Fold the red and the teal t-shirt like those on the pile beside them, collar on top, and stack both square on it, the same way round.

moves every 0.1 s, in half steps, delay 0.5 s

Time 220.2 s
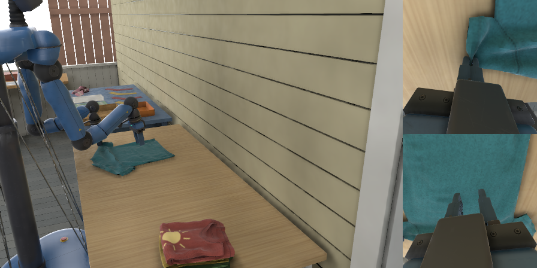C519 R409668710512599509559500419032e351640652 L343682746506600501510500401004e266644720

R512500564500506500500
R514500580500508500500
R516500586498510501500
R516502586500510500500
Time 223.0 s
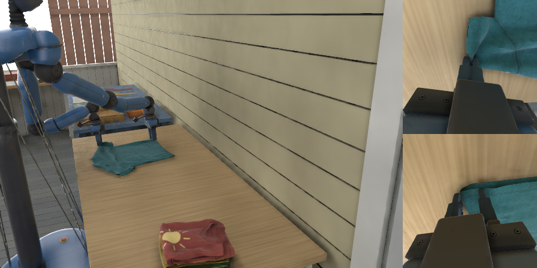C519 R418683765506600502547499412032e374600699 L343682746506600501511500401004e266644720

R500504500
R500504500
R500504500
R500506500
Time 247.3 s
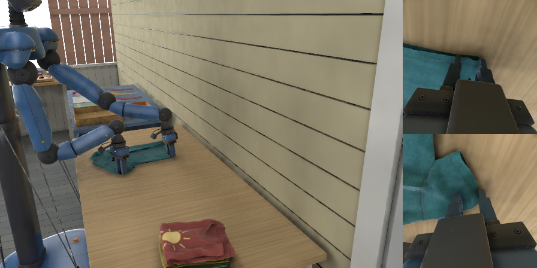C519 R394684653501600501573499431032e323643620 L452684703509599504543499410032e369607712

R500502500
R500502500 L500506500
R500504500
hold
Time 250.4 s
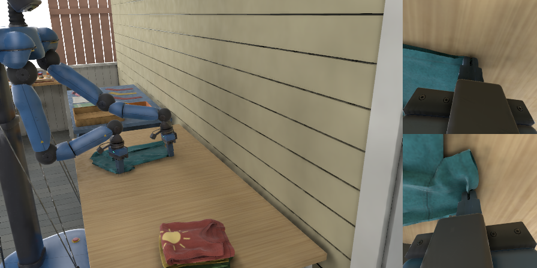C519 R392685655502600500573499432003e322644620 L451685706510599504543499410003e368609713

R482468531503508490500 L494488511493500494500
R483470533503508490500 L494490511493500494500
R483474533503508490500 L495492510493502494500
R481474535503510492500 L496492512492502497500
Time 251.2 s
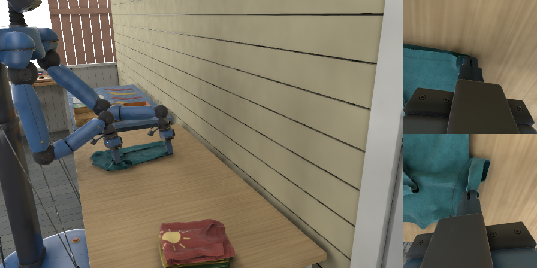C519 R386674666515599503565492424003e318644619 L449681710517598496542489410003e360619718

R478484538504510494500 L494494511488502496500
R479492540505512496500 L492498514485502495500
R477500541505512496500 L490502519485502495500
R477508541507510497500 L490502519483500496500
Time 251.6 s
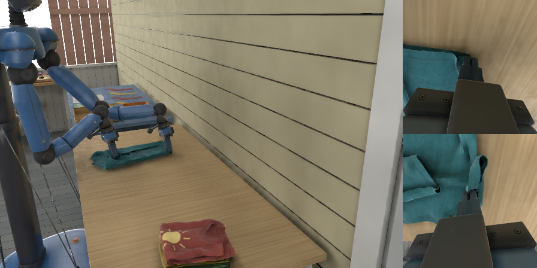C519 R382668674520598504558492419003e319644621 L448680713519598489542482411003e357621721

R477512541508510499500 L490506519483500494500
R478516538508512499500 L492506518483502494500
R478516538508512499500 L492506518483502496500
R478520538506510500500 L489508517483502496500
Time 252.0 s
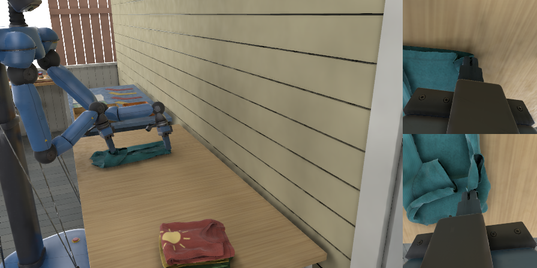C519 R377666683524597505550492414003e319644623 L446679716522595479540471413003e354624725

R482520537507508502500 L491508516485502495500
R486518529507508502500 L494506513488500496500
R488512520506506500500 L497504508492500497500
R493506509 L497502503
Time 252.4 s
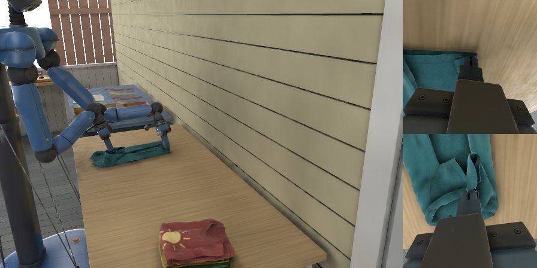C519 R372670692526596509542497409003e319643624 L444680720525591466538459417003e350626729

L498500501
hold
hold
L500500500498500501500
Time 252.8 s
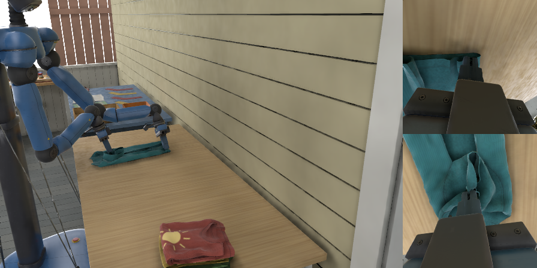C519 R369674699527596512537501407003e319643625 L443682723528586458536450421003e348627732

hold
hold
L500500496
L503500492
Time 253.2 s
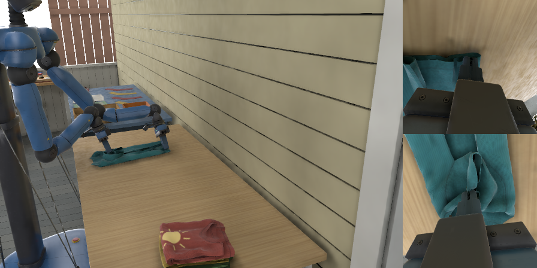C519 R369674699527596512537502407003e318643625 L443682723528586458536450421003e348628732

L505500490
L505500490
L505500490
L505500490
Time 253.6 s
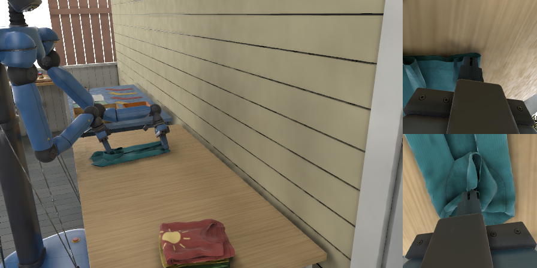C519 R369674699527596512537501407003e318643625 L443682723528586457536450421003e348627732

L505500490
hold
L501500497
hold
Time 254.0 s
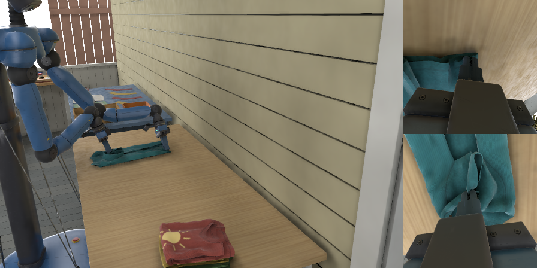C519 R369674699527596512537501407003e318643625 L444682721527586457536450421003e349627731

hold
hold
L499494503503500501519
L498488505506500504500
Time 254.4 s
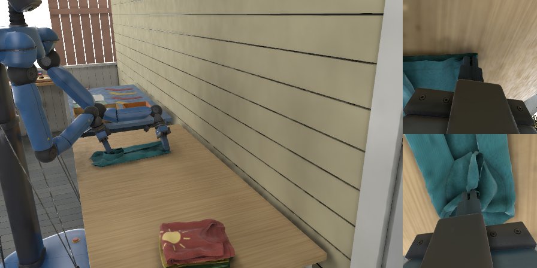C519 R369674699527596512537501407003e318643625 L445683719528586457536450421003e350627731

L498486505506500504500
L497488503505500502500
hold
L498498501
L500498500
hold
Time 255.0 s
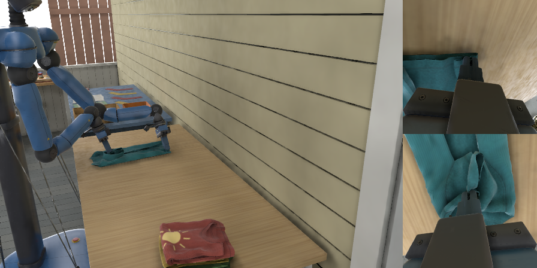C519 R369674699527596512537501407003e318643625 L444681720526587459536452420003e350626731

hold
hold
L498500507503500501500
L494498513505500502500
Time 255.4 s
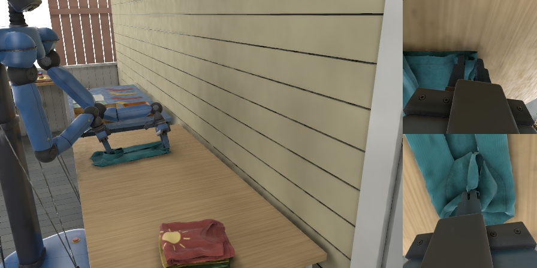C519 R369674699527596512537501407003e318643625 L444680720525589461537454419022e350626730

L490498519508498503500
L488498524510498503500
L487496527512500504500
L487496527514500503500
L487498527514498503500
L486498525512498504500
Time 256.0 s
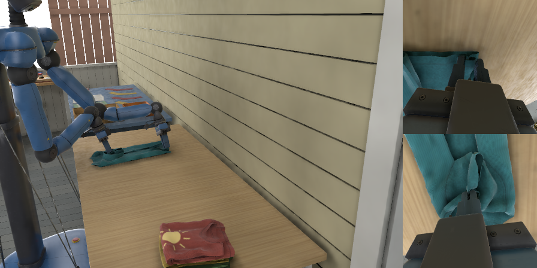C519 R369674699527596512537501407003e318643625 L444679722525590463537456418022e350626731

L488498520508500503500
L492498514505500502500
L497498508
L499500503503500501500
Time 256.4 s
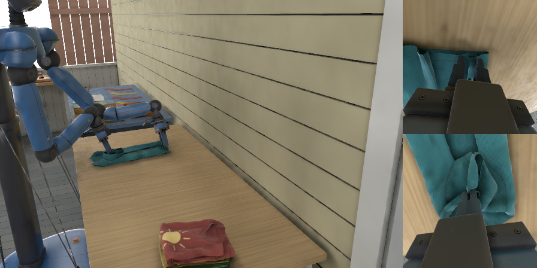C519 R369674699527596512537501407003e318643625 L440679728523594473539466415022e348628731

hold
hold
L494486502504504500518
L487474505510510498500
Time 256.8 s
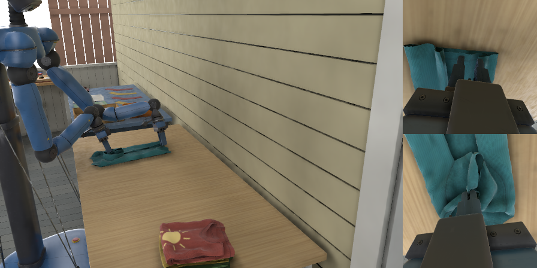C519 R369674699527596512537501407003e318643625 L438679732521595478540471413022e348628731

L473466513514514499500
L457462521517516500500
L451470523516520498500
L452482521514524499500
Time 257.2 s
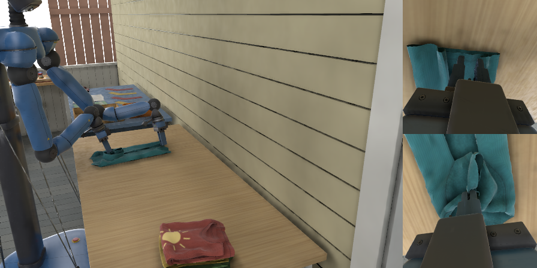C519 R369674699527596512537501407003e318643625 L438679732520596479540472413022e348628731

L448488520514524499500
L441490521512524498500
L435492521510524498500
L433492522510522498500
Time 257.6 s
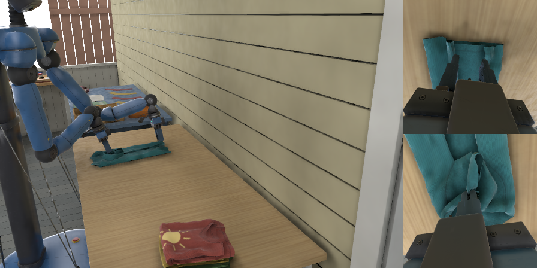C519 R369674699526596512537502407003e318643625 L431671736520597488529483406040e341632730

L433494522510520498500
L433494522508518499500
L433494520509518501500
L433496522508516499500
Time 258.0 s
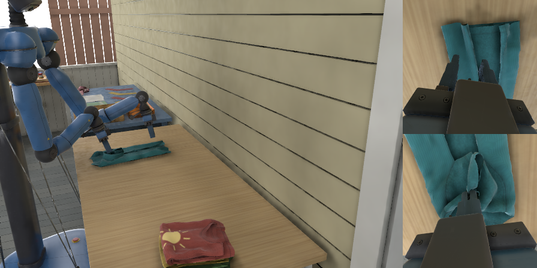C519 R369674699526596512537501407003e318643625 L421668740520598494513491401040e334636729

L433496522506516500500
L436496518506516500500
L450498515506512500500
L466498511504508500500
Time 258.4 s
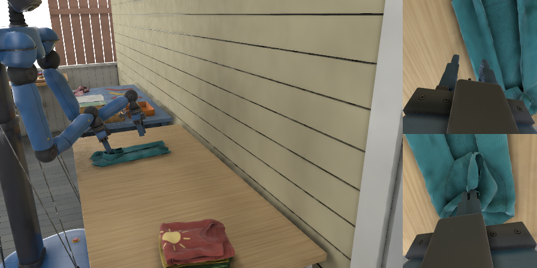C519 R368674699527596512537501407003e318643625 L404666745521598498495499400040e319641728

L482498505
L494500502
hold
hold
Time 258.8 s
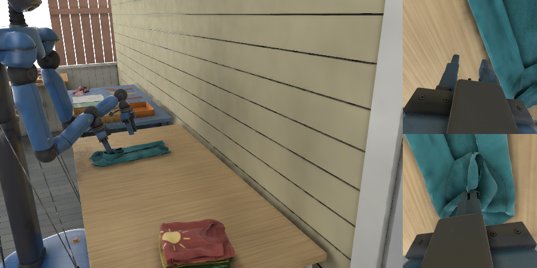C519 R368674699527596512537501407003e318643625 L389666750522598501483505402040e307643726

R500500500
R501500497 L503500497 B500500501
R502500495500502500500 L504500494500502500500 B500500503
R503500492500504500500 L507500491 B500500506
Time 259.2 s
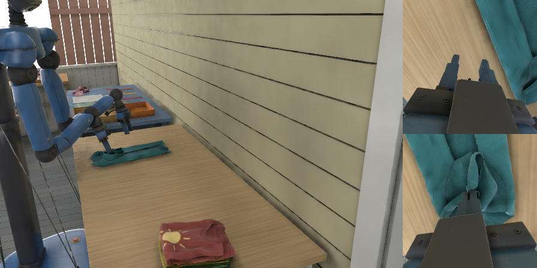C519 R369674699527596512537501407003e318643625 L386665751522598502481506402040e306643725

R503498490500504500500 L510500487500504500500 B500500509
R504498488500504500500 L511498485500504500500 B500500511
R505500485500506500500 L514498482500504500500 B500500513
R506500483500506500500 L518500480500506500500 B500500515
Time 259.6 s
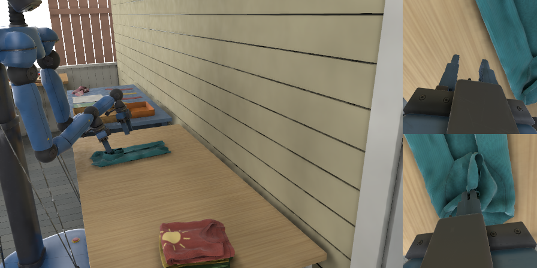C519 R369674699527596512537501407003e318643625 L386665751522598502481506402040e306643725

R508500482500506500500 L519500478500508500500 B500500517
R509500479500508500500 L520500475500508500500 B500500518
R508500477500508500500 L521500472500506500500 B500500519
R508500476500508500500 L523498472499508498500 B500500521
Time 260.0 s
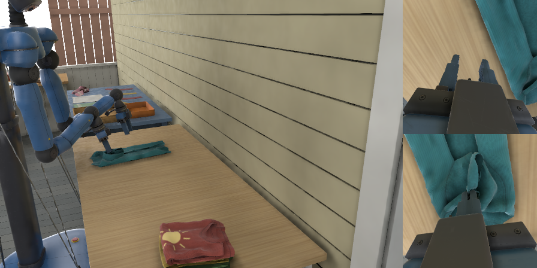C519 R369674699527596512537502407003e319644624 L386665751522598502481506402040e306643726

R510498475500510500500 L525498471499510498500 B500500522
R510498475500510500500 L524500469500508500500 B500500522
R510500475500508500500 L524500469500508500500 B500500522
R510500475500508500500 L526498468500508500500 B500500523
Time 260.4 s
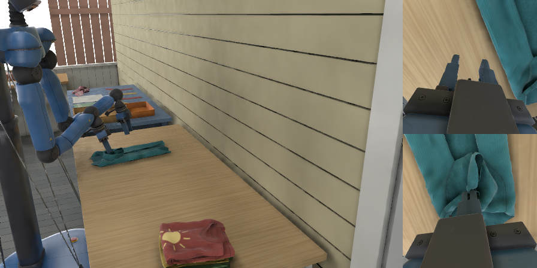C519 R369674699526596512537502407003e321644624 L386666751521598502481506402040e305643727

R510500475500510500500 L526498468500508500500 B500500523
R510500475500510500500 L524500469500510500500 B500500522
R510500477500508500500 L523500472499510498500 B500500521
R508500477500508500500 L522500474499508498500 B500500520
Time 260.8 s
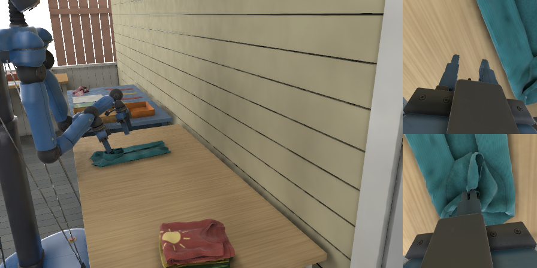C519 R369674699526596512537502407003e323644623 L386666751522598502481506402040e304642728

R507498480500508500500 L520500475500506500500 B500500519
R507498480499506498500 L518498476500506500500 B500500518
R508500482499506498500 L517498478500506500500 B500500516
R507500484500506500500 L516500481500506500500 B500500514
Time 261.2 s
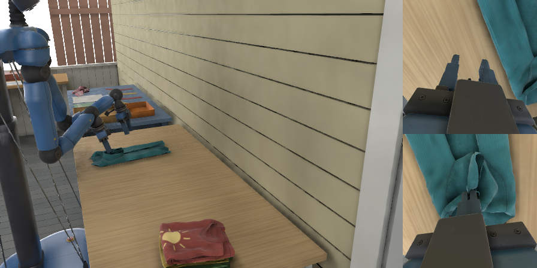C519 R369674699526596512537502407003e324644623 L386665751522598502481506402040e303642729

R506500487500506500500 L513500484500506500500 B500500512
R503500490500504500500 L510500487 B500500509
R502500493 L509500490498502501500 B500500507
R502500493500502500500 L506498493 B500500505
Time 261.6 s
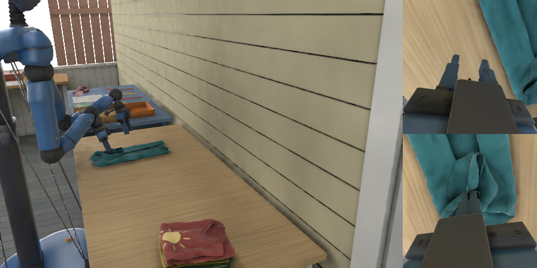C519 R368674700527596512538501407003e326644622 L385665752522598502482507402040e302641730

hold
hold
hold
hold
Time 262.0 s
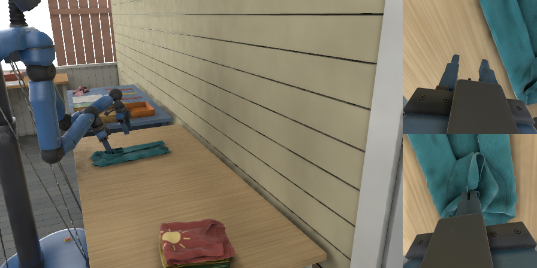C519 R368674700526596512538502407003e326644622 L385666752522598502482506402040e302641730

R498500505498502501500
R493502509496504501500
R489506515494508502500 L500500500
R489508521492510501500
R490508523492510501500
R489508521493510503500
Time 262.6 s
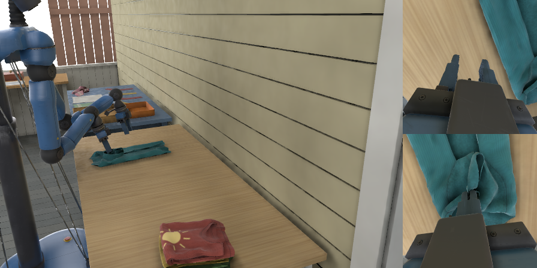C519 R368674700526596512537501407003e327644623 L385665752521598502482506402040e303640730

R491506516493508503500
R494504513494506502500
hold
hold
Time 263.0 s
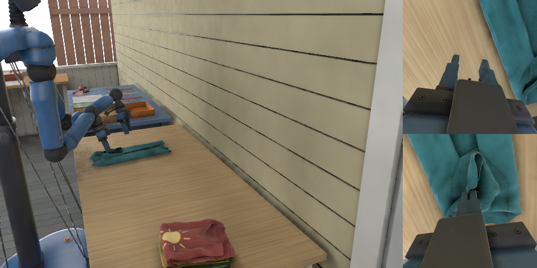C519 R366676704526596505532497405003e329644629 L385665752521598502482506402040e303640730

hold
hold
hold
R501500497
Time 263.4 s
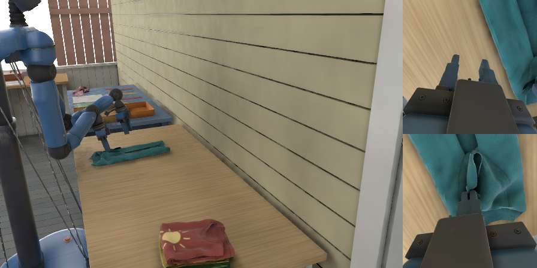C519 R365677707525597499527493404003e330644634 L385665752521598502482506402040e303640730

R502502493
R504502488497498499500
R505502485496496500500
R507502484496498500500
R508504486496498500500
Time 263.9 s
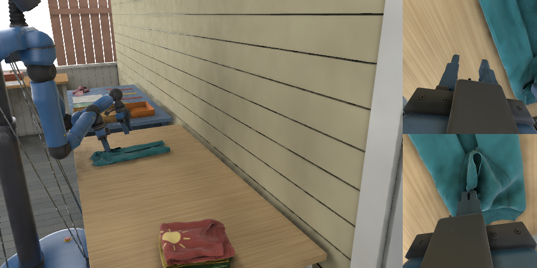C519 R365677707525597500527493404003e330644634 L385665752521598502482506402040e303640730

R505502490
R503500490
R502500495498500501500
hold
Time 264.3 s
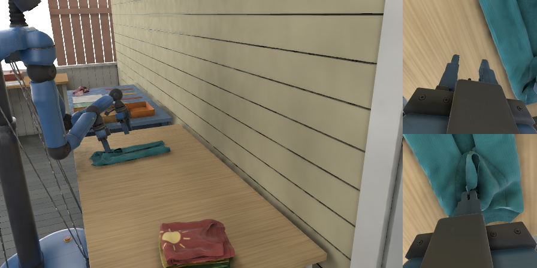C519 R366677705525597498528491405003e330644632 L385665752521598502482506402040e303640730

hold
hold
R500500500500500500521
hold
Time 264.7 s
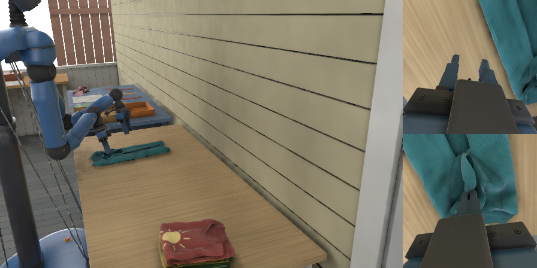C519 R367678702525597497529489405003e329644631 L385665752521598502482506402040e303640730

hold
hold
hold
hold
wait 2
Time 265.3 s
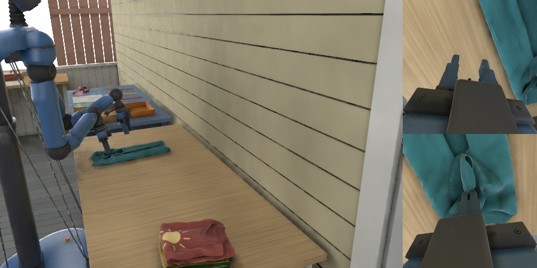C519 R367678702524597496529489405004e330644631 L385665752521598502482506402040e303640730

R499498503502500499500
R497496508
R494494513505502502500
R492492518508504503500
R492492523508504503500
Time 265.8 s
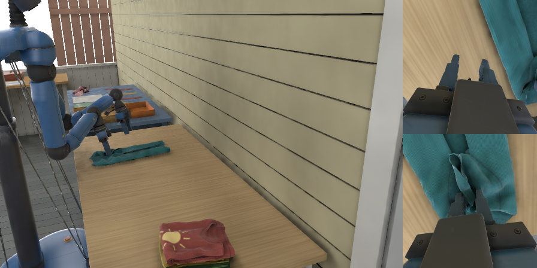C519 R367678702524597496529489405024e330644631 L385665752521598502482506402040e303640730

R490494525508502503500
R490498525508500503500
R490498523508500505500
R490498525510500505500
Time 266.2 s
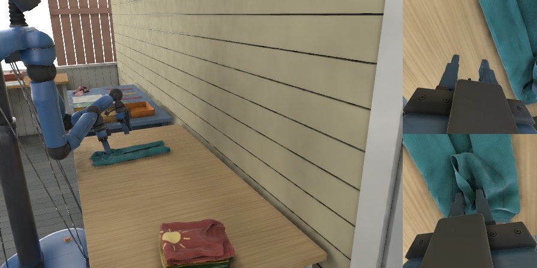C519 R366677705523597499528493404024e330644632 L385665752521598502482506402040e303640730

R491498527510498503500
R492498523508498503500
R494500517
R497500510503500501500
